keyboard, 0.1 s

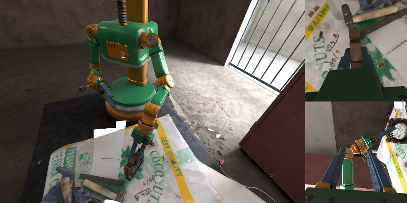R -159 406 468, 61 0 -79, 1 100 0, 46. L -49 563 275, -29 83 -48, -85 1 52, 22. Camera 661, 3 65 76, 100 -5 0

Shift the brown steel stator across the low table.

L> r8 w6 q1 x21
